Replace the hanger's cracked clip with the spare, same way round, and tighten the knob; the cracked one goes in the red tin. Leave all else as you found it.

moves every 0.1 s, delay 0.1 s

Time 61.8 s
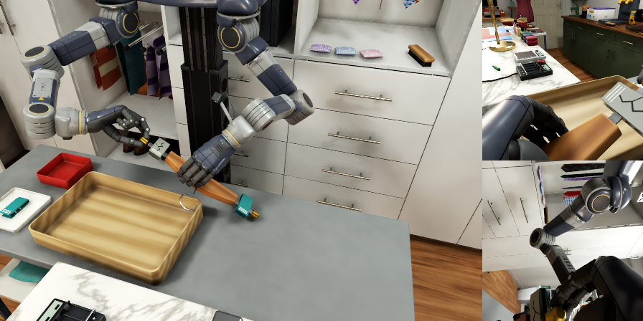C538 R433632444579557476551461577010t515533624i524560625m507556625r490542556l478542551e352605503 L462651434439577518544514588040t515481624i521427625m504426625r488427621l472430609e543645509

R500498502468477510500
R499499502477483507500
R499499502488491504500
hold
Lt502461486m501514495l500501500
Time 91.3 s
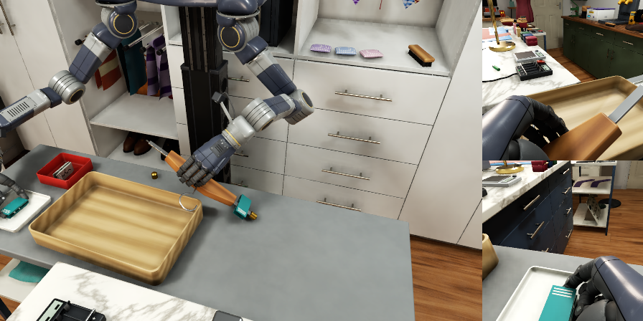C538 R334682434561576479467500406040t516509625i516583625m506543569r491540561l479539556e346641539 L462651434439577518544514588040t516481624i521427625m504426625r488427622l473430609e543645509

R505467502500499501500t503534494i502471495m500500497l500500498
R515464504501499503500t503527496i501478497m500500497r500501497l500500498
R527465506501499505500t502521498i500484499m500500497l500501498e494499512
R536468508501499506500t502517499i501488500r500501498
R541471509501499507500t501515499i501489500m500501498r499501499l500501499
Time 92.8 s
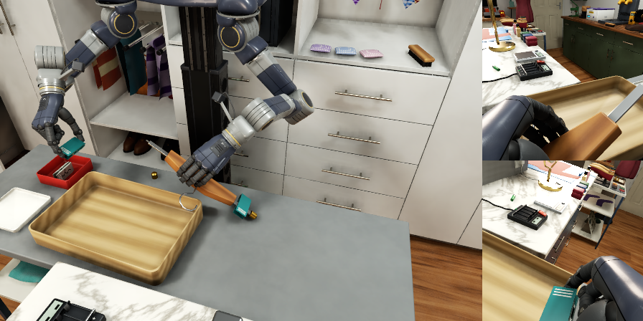C538 R387636445533594486472496404041t516508625i514583625m506545563r490543556l478541551e341631533 L462651434439577518544514588040t516481624i521427625m504426625r488427621l472431609e543645509

R543473509501498507500t501519498i502484499e511470459
R543473509502499508500t501522498i502482499e516468457
R543476509502499507500t502528496i502476497e522468458
R543482507501499506500t502532495i502472496e526472463 Lt501461486i499521494l501500500
R538495503501499505500t503535494i503469495
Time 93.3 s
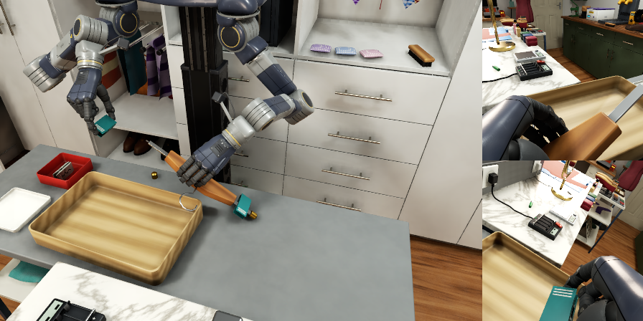C538 R411622449519598489475494403041t516508624i515584625m506545563r490543556l478541551e348614510 L462651434439577518544514588040t516481624i521427625m504426625r488427621l472431609e543645509

R532507499i503470495
R526515497t502533494i503471495 Ll501502500
R521517496
R515515497t502531495i502472496
R510510499t502530495i502474496
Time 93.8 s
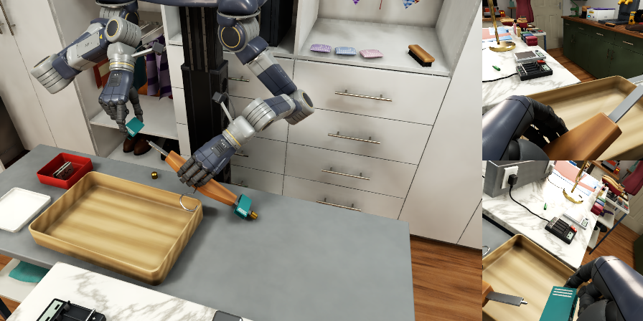C538 R428625448515598491475494403041t516508625i515583625m506545563r490543556l478541551e360611500 L463651434439577518544514588040t516481624i521427625m504426625r488427621l473431609e543645509

R505505500
Rt502528496i503476497
Ri503477497
Rt502527496
hold
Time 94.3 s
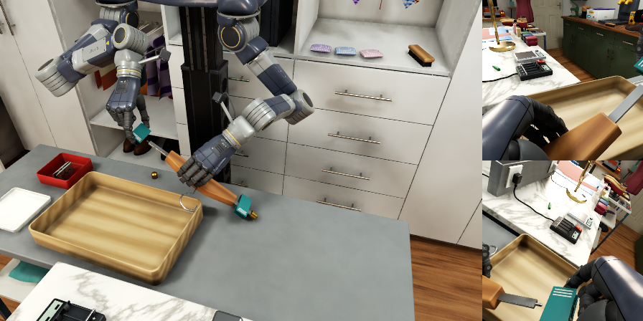C538 R431628447515598490476494403041t516508625i515583625m506545563r490543556l478541551e362613500 L463651434439577518544514588040t516481624i521427625m504426625r488427621l473431609e543645509

hold
R499499502
R498499502
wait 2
Ll499501500
hold
R500499501500500499500
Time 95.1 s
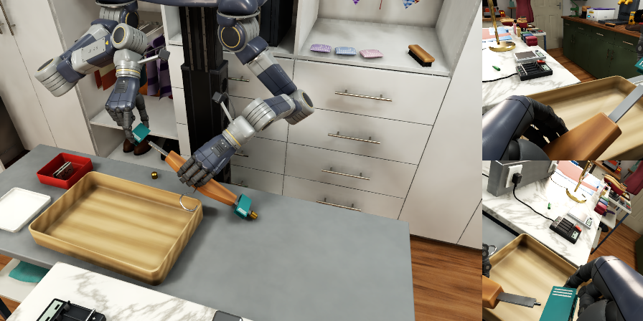C538 R431628447515598491476494403041t516508625i515583625m506545563r490543556l478541551e361613500 L462651434439577518544514588040t516481624i521427625m504426625r488427621l473431609e543645509

R501500501501500497500
R501500500501500495500
R501500499501500494500e496505504
R500500500501500495500
R499500501500500497500
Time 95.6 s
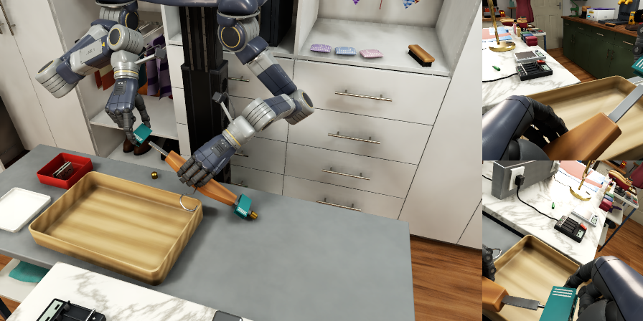C538 R432628447521597492475497403041t516508625i515583625m506545563r490543556l478541551e361615501 L463651434439577518544514588040t516481624i521427625m504426625r488427621l472431609e543645509

hold
R500499502
Lt500461486l501500500
hold
hold
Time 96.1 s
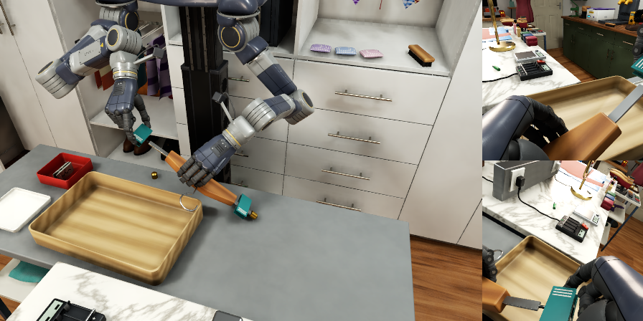C538 R432629447524597492475498403041t516508625i515583625m506545563r490543556l478541551e360615501 L463651434439577518544514588040t516481624i521427625m504426625r488427621l473430609e543645509

Ll500502500
R500500501t503528496
R501501501
R502502502500500499500
R502502501
R502502501
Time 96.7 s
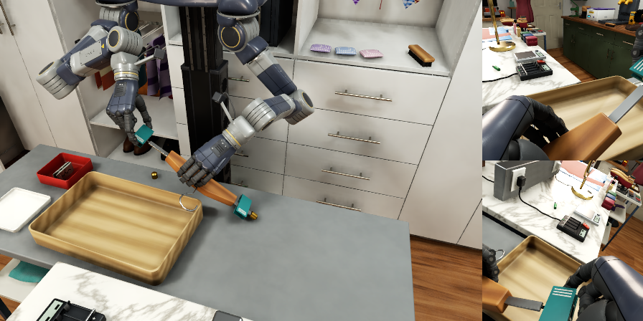C538 R433629446525597492475499403041t517508625i515583625m506545563r490543556l478541551e361616501 L463651434439577518544514588040t516481624i521427625m504426625r488427621l473431609e543645509

R503501501
R502501501
hold
R500500501
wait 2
R500500502499499500500
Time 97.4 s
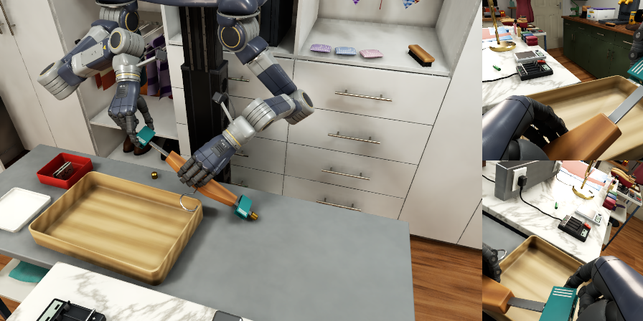C538 R434630446525597492475499403041t517508625i515583625m506545563r490543556l478541551e362616501 L463651434439577518544514588040t515481624i521427625m504426625r488427621l472431609e543645509

hold
R500501501499499499500
R500502501
R500502501499499499500
R501502501
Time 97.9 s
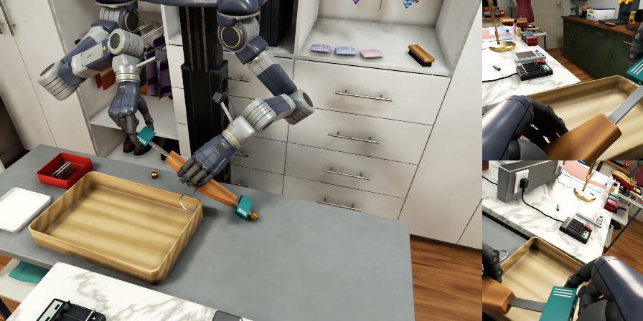C538 R434630446525596491477497403041t517508625i515583625m506545563r490543556l478541551e361617502 L463651434439577518544514588040t515481624i521427625m504426625r488427621l472431609e543645509

R503502501
R504502500
R504503500t502527496
R503503501
R502502501
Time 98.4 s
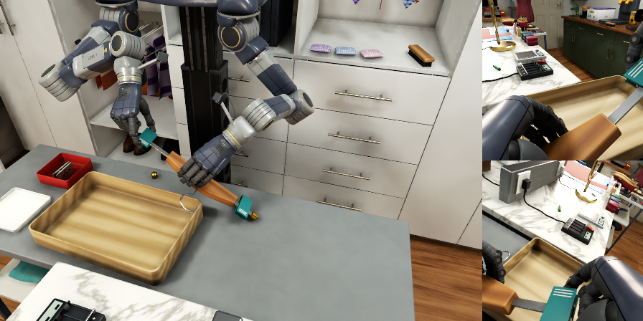C538 R435632446526596491477497403041t516508625i515583625m506545563r490543556l478541551e362618502 L463651434439577518544514589040t515481624i521427625m504426625r488427621l472431609e543645510

Lt503461487l501501499
hold
hold
R504502500
R509506499
R512509498e507500496
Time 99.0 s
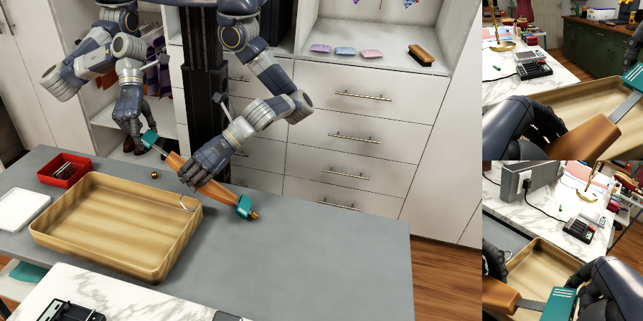C538 R436632445526596491477497403041t516508625i515583625m506545563r490543556l478541551e363618501 L463651434439577518544514589040t515481624i521427625m504426625r488427621l473431609e543645509

R513510497
R513509498
R511507499
R506504500
hold
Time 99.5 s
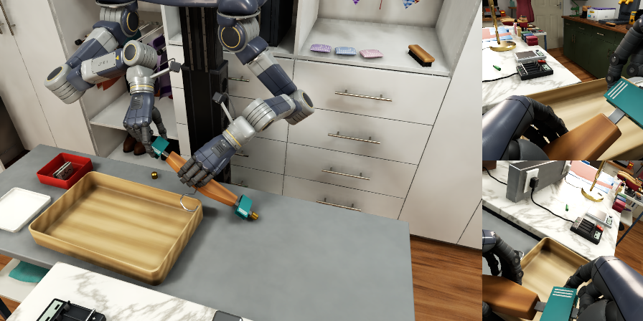C538 R443637443526596491477497403041t516508625i515583625m506545563r490543556l478541551e367619499 L463651434439577518544514589040t515481624i521427625m504426625r488427621l473431609e543645509

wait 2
Rt501514499i501489500
Rt499500500i500499500
Rt500499500i500501500
Rt500498500i500503500
Rt500497500i500503500
Rt500494500i500508500m500499503r500499502l500499501
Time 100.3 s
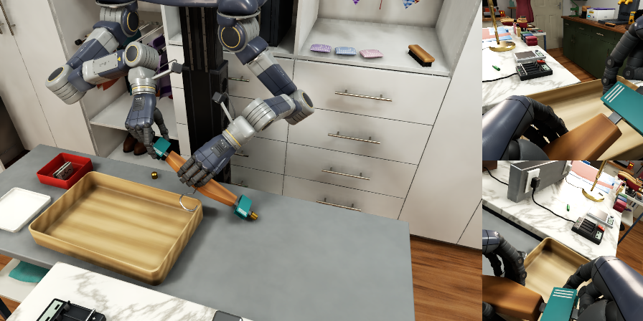C538 R444637443526596491477497403045t515505624i515585625m506545563r490543556l478541551e367619499 L462651434439577518544514588040t515481624i521427625m504426625r488427621l473431609e543645509

Rt500492500i500511500m500499507r500497503l501497503
Rt500495500i501507500m500498507r500498506l500498505 Lt503460486r500504500l499502500
Rt500499500m500500506r500499504l500499503
Rm500500504r500500503l500500502
R498497502m500500503r500500502l501500502 Lr500505499l500501500
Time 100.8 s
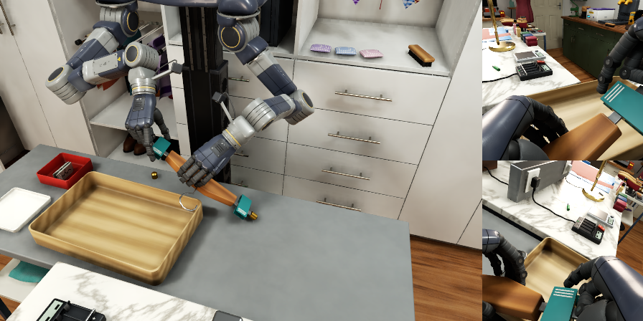C538 R444638443526596491477497403057t515497624i515596625m506543571r490540561l478539555e367619499 L462651434439577518544514588040t515481624i521427625m504426625r488427622l472431609e543645509

R496492502m500500502r500500502
R492486503r500500502
R488479505m500500501r500500502l500500502
R483473507r500500502
R477472508e484487503
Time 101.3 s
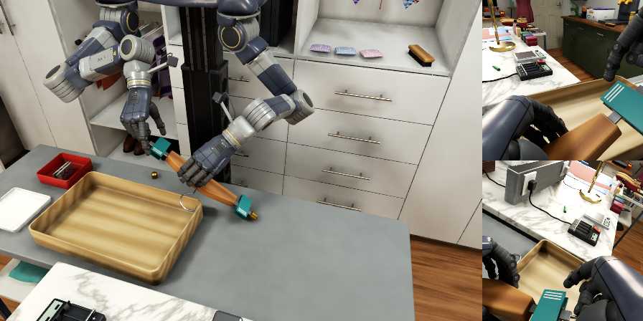C538 R440632444526596491477497403056t515498624i516595625m506544574r490540564l479539558e366617499 L463651434439577518544514588040t515481624i521427625m504426625r488427622l472431609e543645509

R472473509l500500501e480488506
R470476510e481491508
R475482509e484495508
R483488506
R491493504
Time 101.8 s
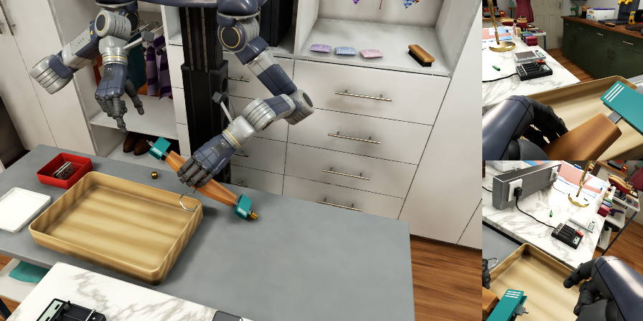C538 R427619448526596491477497403056t515498624i516595625m506543574r490540566l479539559e356612502 L462651434439577518544514588040t515481624i521427625m504426625r488427622l472431609e543645509

R497497502
hold
hold
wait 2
Rt500499500i501502500m500500504 Li500520495r500505499l501500500
Rt500496500i503505500m499505522
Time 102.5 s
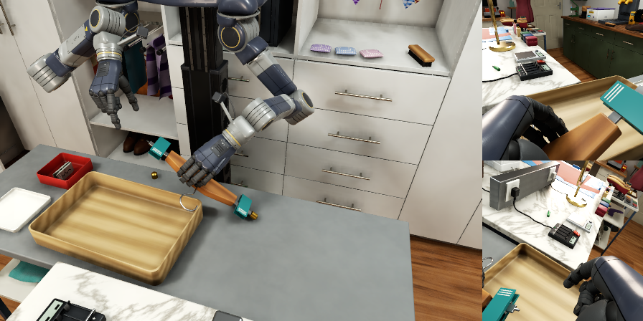C538 R424617449526596491477497403056t515498624i516595625m506543574r490540566l479539559e355611503 L462651434439577518544514588040t516481624i521427625m504426625r488427622l472431609e543645509

Rt500492499i506508499m499528543
Rt500491498i507508499m500552543 Ll500502500
Rm501555527
Rm502537507
Rm501516500
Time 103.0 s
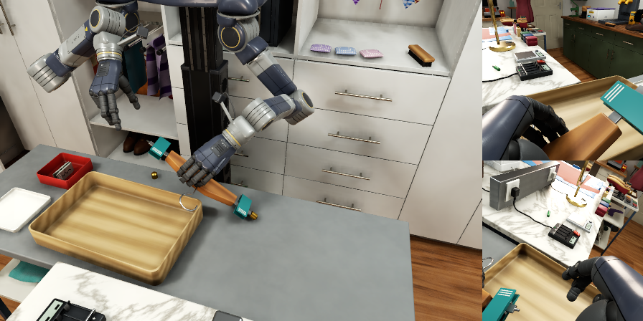C538 R424617449526596491477497403088t515490623i522605624m505580623r490540566l479539559e355611503 L462651434439577518544514588040t516481624i522427625m504426625r487427622l473431609e543645509

hold
Rm500502500
hold
hold
hold
hold
hold
hold
hold
hold
hold
Lr501506499l501500500
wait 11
R499500502t500502501i500498501m500499500
R499505505500498501500t500516502i500487501m500491500
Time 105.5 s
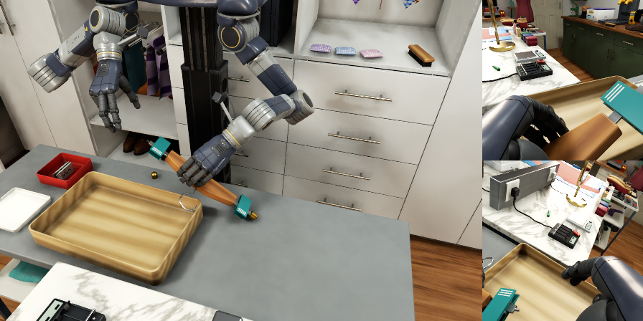C538 R424617449526596491477497403096t515488623i524606624m506606625r490540566l479539559e355611503 L462651434439577518544514588040t516481624i522427625m505426625r488427622l473430609e543645509

R499512509500495503500t500518502i500485501m500488500
R498523516501492505500i500488500m500488500
R497533523501489507500t500511500i500489500m500488500
R497539527501486509500t500512500i500488500m500488500e486518521
R497542529501484510500t500513500i500488500m500488500e486516522
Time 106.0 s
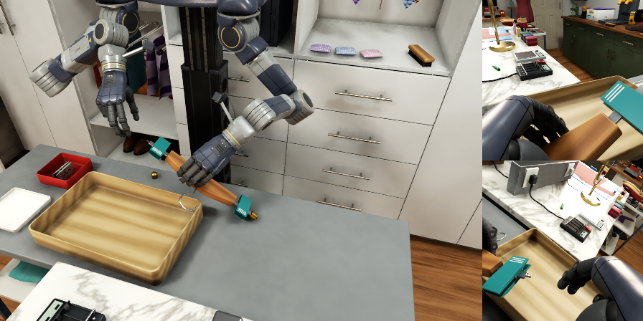C538 R424627455519598495489497401068t515507625i524589625m506591625r490540566l479539559e352618508 L463651434439577518544514588040t516481624i522427625m505426625r488427622l473430609e543645509

R498544528501485510500t500511500i500488500m500488500e488518523
R499545526501486509500t500508500i500495500m500488500e492517522 Ll499501500
R503547519501489507500t500502500i500495500m500495500e496518520
R508549512501492505500t500503500i500496500m500495500e501520515
R512547504500496503500t500503499m500498499e506519510
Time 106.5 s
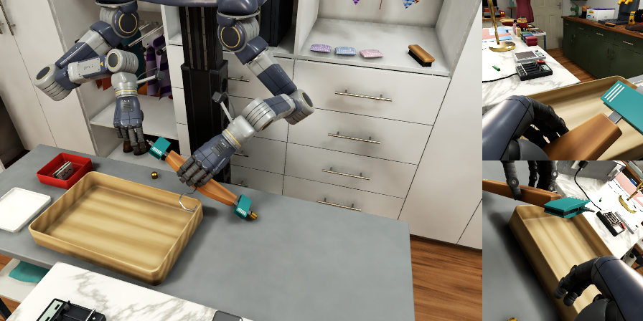C538 R423655469502600500518500402037t515521625i524573626m506574625r490540566l479539559e347627520 L462651434439577518544514588040t516481624i522427625m505426625r488427622l472431609e543645509

R513542499t501513497i499493499m500493498r500500498l500501498e509517506
R511530499t500501500i500499500m500499500r500500501l501500500e508512504
R506518500t500497501i500501500m500500501l500500501e505507502
R502508500t499494501
hold
